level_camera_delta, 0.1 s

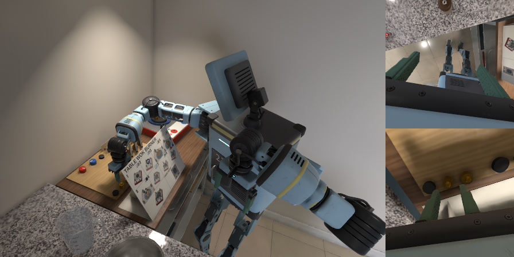R -288 862 815, 0 100 0, 46 0 89, 38. L 177 539 462, 0 100 0, -65 0 76, 110. Base. Camera 1825, 5 54 84, 99 -10 0

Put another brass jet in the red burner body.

R500503496499498501500 L500499501500500500500 B500500500
